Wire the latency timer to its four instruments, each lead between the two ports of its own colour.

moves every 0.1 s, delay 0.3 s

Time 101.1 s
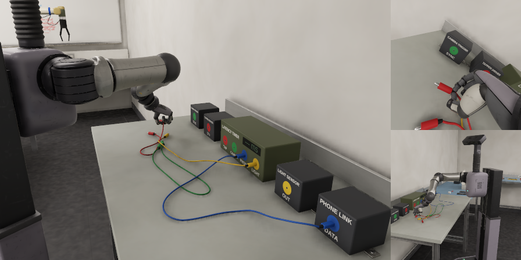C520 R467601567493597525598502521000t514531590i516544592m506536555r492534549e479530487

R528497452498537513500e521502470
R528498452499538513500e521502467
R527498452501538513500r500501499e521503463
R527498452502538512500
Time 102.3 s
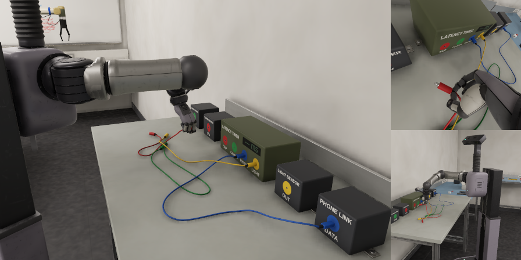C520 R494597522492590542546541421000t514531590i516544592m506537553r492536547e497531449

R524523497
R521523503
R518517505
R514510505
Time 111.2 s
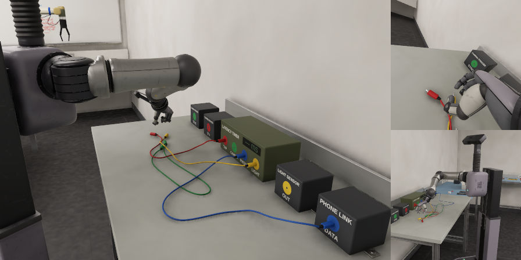C520 R462600560471593521559500581010t515523591i515555592m506536562r492534556e492532468

R496508502499499500500
R493517504499498499500
R491525506499497498500
R490527506499497498500
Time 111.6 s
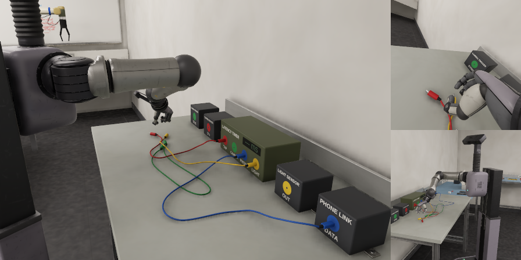C520 R462601560470593521558500581010t515523591i515555592m506536562r492534556e491532468

R492525505
R494522503499498499500
R497519501
R498516500t500505500i501495500
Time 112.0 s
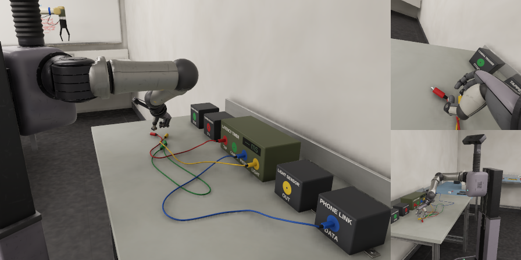C520 R459609562471594519556500583010t515523591i515555592m506536562r492534556e489536473

R499510500
Ri501495500
Ri500495500
Ri500495500
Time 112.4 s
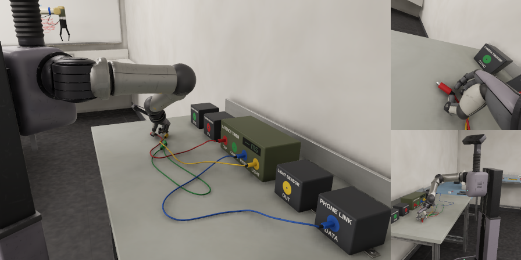C520 R459615562472594518555501584005t515526591i515552592m506536562r492534556e488539474

Rt499501500i500495500
R499501500t500503499i501495499
Rt500504499e501506496
Rt500502498
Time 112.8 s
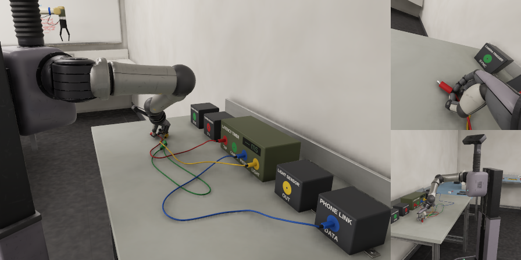C520 R459615562472594518555500584000t515528591i516546592m506536562r492534556e488539474

Rt501506496i501494496m500500499r500500498
Rt501510495i501490494m500500497
Rt502511494i502490493r500500497
R500499500t501511495m500500497
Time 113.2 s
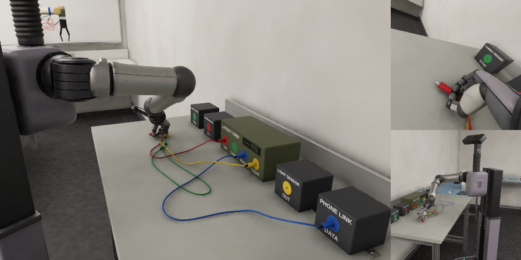C520 R459615562472594518555500584000t515529590i516544592m506536562r492534555e488541474

R500493500i501490494m500500497r500500498
R500485500r500500498
R501476499t501508496i501493496m500500497r500500498
R503469498500501500500t501506498i501495498r500500498
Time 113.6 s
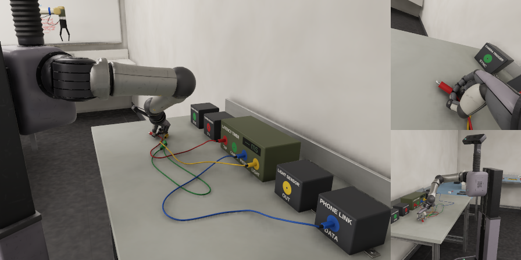C520 R459615562472594518555501584000t514530590i516543591m506536558r492534552e488541474

R508462495499505501500m500500497r500500498
R513459493498511501500r500501498
R515467492496520502500m500501499r500501498
R514479492494528503500
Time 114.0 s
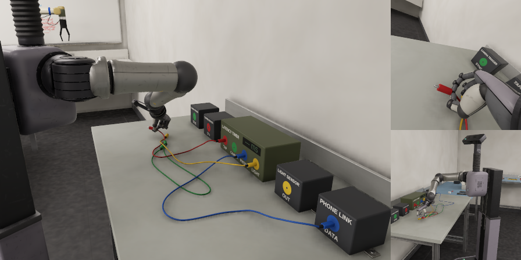C520 R460606562472594518556501583000t513530591i517543592m506536555r492534550e490535472

R513490492493534504500
R513496493493537505500m500501499r500501499e495501510
R513498493493538505500
R513498493494539506500
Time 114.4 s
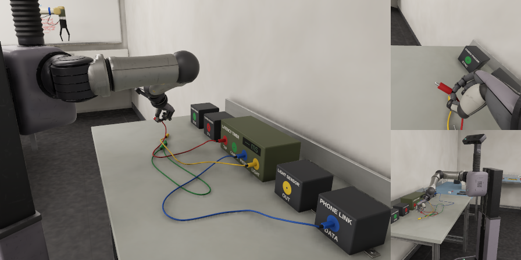C520 R465598559474594520576507565000t513530591i516543592m506537554r492535548e490529471

R513499492495539507500
R513498492496539507500
R513499492496538508500
R512498492497538508500
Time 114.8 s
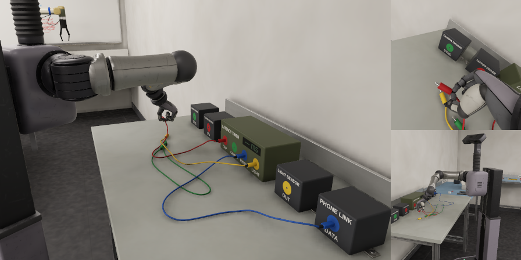C520 R470597557477594524595517526000t513530591i516543592m506538553r492536547e488530475

R512499492499538509500
R512499492500539509500e498508503
R513499492501539509500e499508502
R512499492501539508500e498509503
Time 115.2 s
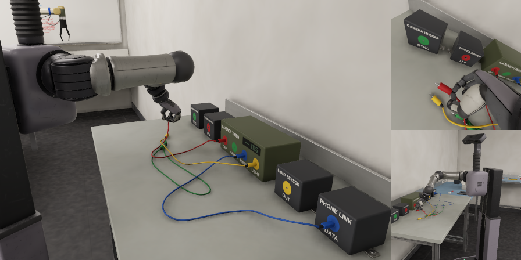C520 R474597555480593531595526484000t513530591i516543592m506538553r492536547e487530477

R512498492502539508500
R512498492503539508500t502507496i501494496
R512499492505539507500t502506497
R512499492506539506500
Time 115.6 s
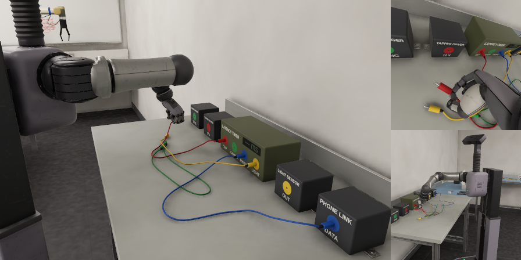C520 R479597553486591540576535446000t513530591i516543592m506538553r492536547e486533478

R513501492506539506500
R514505494506536505500
R517512498505528504500
R520520502504519502500
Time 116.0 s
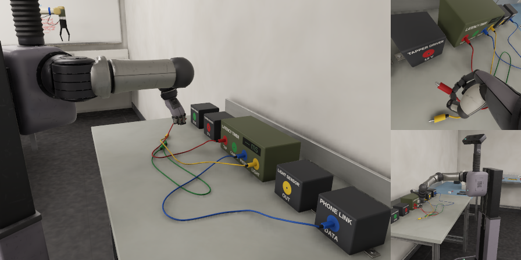C520 R484597550499587549544544422000t514530591i516543592m506538553r492536547e487535476

R521524505
R520523506501505500500
R517516506
R513509505
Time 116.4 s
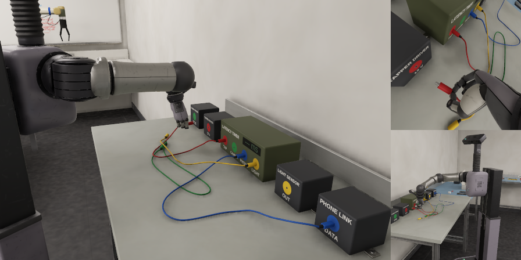C520 R490602551509585552520549415000t514530591i516543592m506538553r492536547e487538476

R508503503
hold
hold
R500499500
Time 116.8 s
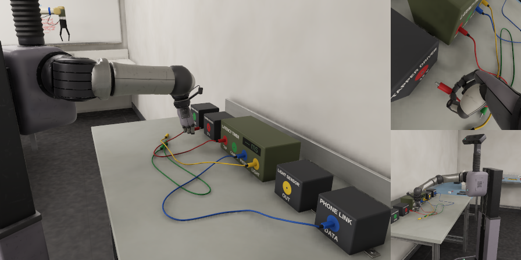C520 R495606552510585552519550415000t514530591i516543592m506538553r492536547e485540478

hold
hold
hold
hold
R504498502499501502500
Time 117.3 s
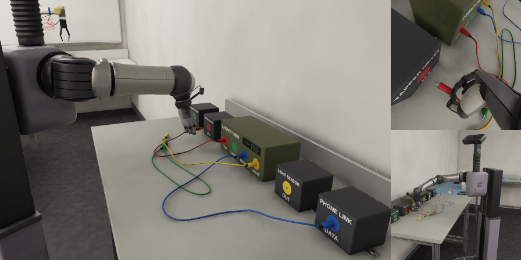C520 R496606552510585552519550415000t514530591i516543592m506538553r492536547e485540478

R508497503498501505500
R512497504498502507500
R513497504498501507500
R512498504
R510498503
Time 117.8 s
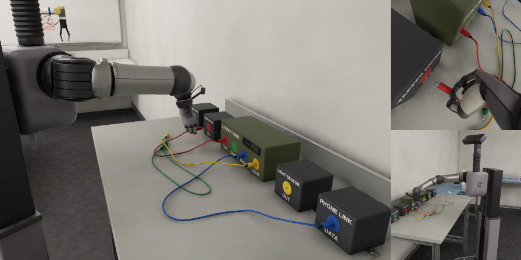C520 R498606553507586551517549415000t514530591i516543592m506538553r492536547e484541480

R508499503
R508499503500501500500
hold
Rt502507497
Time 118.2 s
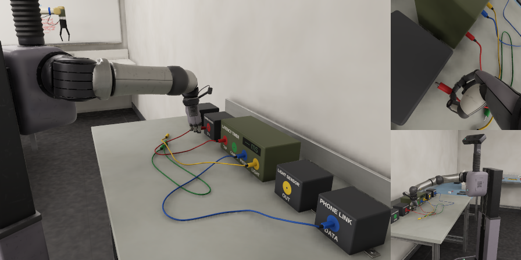C520 R502606554503587549513549414000t514530591i516543592m506538553r492536547e482541482

Rt502508496i501493496
R502499500t502509495i501492495
Rt502510495i501491494
Rt503511494i502490493
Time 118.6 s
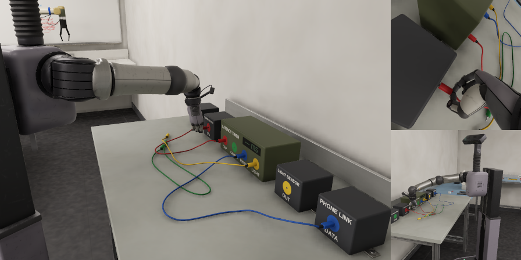C520 R503606555503587549513549414000t513530591i516543592m506538553r492536547e481541483

R503499501500499500500t503512494i501489493
R505499502
R506499502500498500500
R508499503
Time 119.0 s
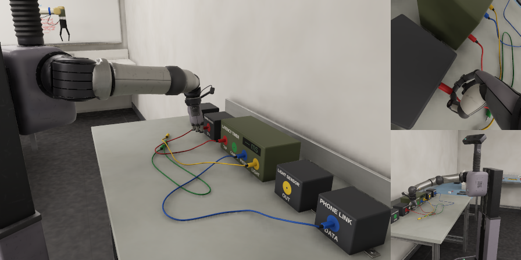C520 R503606555503587549513549414000t513530591i516543592m506538553r492536547e481541483

R510499503
R511499503
R512499503
R511499503
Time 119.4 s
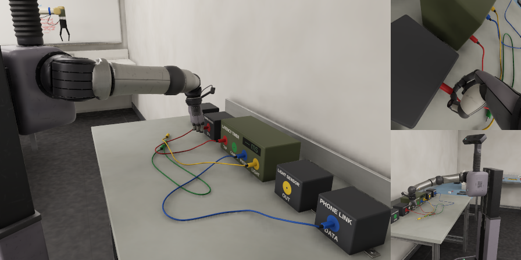C520 R504606555502587549514548414000t513531591i516544592m506538553r492536547e480541484

R512499504
hold
R510500503
R506500501
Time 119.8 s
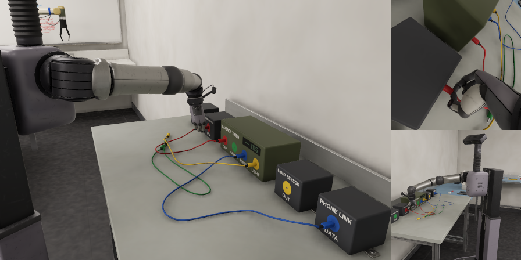C520 R505606556501587549514548414000t513531591i516544592m506538553r492536547e479542486

R503500500
R499500498
R498500498
R498500498
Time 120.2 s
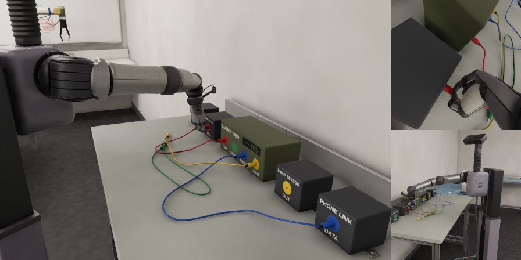C520 R505605556502587549514549414000t512532591i516545592m506538553r492536547e480541485

hold
hold
Rt502508495i501491495
Rt502506497i501494497
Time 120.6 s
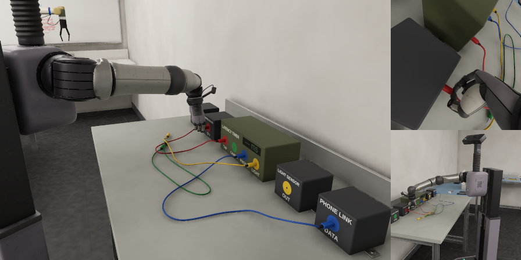C520 R504606555502587550514549414000t513531591i516544592m506538553r492536547e481541484

hold
hold
Rt501505497i500495497m500500501
Rt501501498i500501498m500499504r500499503
Rt501497499i499508499m500499508r500499504
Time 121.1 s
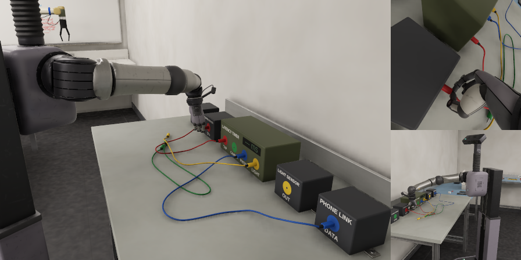C520 R504606555502587549514549414000t514530591i517544592m506538553r492536547e481541484

Rt501496500i499509500r500497506
Rt501495500i498508500m499500505r500499506
Rt500497500i499504500m499500503
Rt500499500m500500502
hold
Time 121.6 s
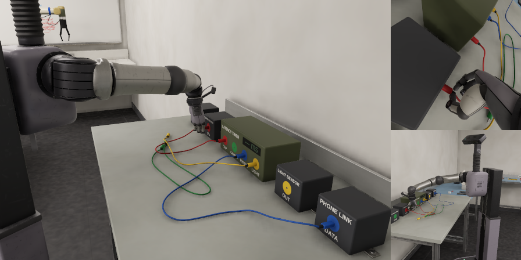C520 R504606555502587549514549414005t515527591i515552591m505537561r492533553e481541484

R499495498
R499488494
R496478490
R489470488
R479463488499498500500t500498500i500502500e514485483
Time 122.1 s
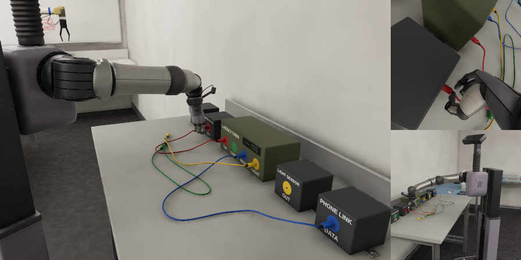C520 R504605555502587549514549414007t514525591i515554591m505537562r492534555e482540483

R469459490498495499500
R464465494496487497500
R465479497493477493500
R469494500491469490500
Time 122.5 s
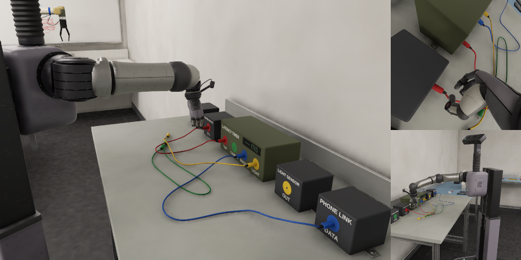C520 R501596551502587549515548414009t514525591i515555591m505537562r492534555e486536477

R473505501490465488500
R475510502491464487500
R475512502493464486500
R475512502495464486500
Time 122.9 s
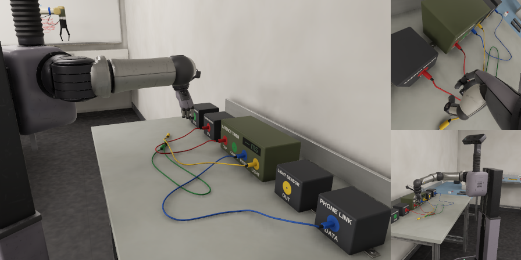C520 R490590550497590543540540417010t514524591i515556591m505537562r492534555e486532478

R475511502496464485500
R475512501498464484500
R475512501500464484500e500499500
R476512500501466485500e501501499
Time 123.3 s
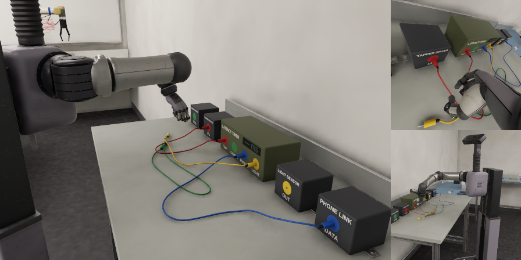C520 R482594551496594534575525439010t514524591i515556591m505537562r492534555e485531480

R477511500503468487500
R480509500503473489500
R485507500503479492500
R490504500502486495500
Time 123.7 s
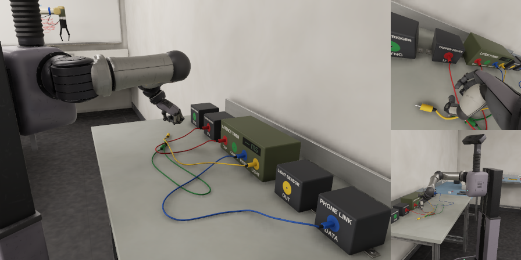C520 R475598551500595533596509473010t514524591i515556591m505537562r492534555e485530480

R494502499
hold
hold
hold
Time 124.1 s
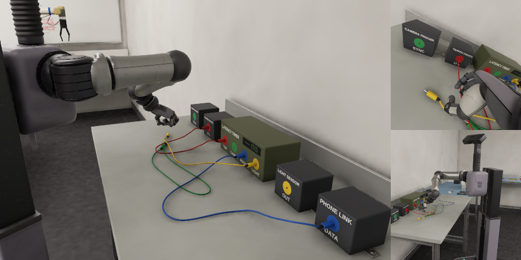C520 R470600551501594535600501496010t514524591i515556591m505537562r492534555e485530480

hold
R500506503500500499500
R500512506
R500520509
R500524511500499499500
